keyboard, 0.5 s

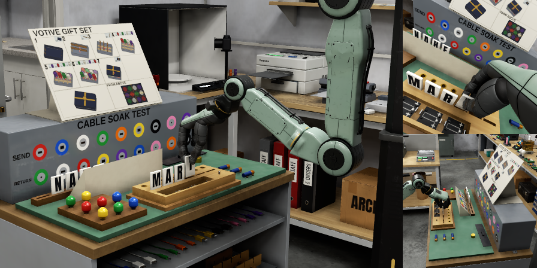R -30 514 1828, -16 98 -11, -73 -4 68, 1, tips 19 45 148, 31 65 150, 8 66 149, -14 52 68. Base. Camera 627, 0 24 97, 100 -1 0

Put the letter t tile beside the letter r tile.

> f12 x1
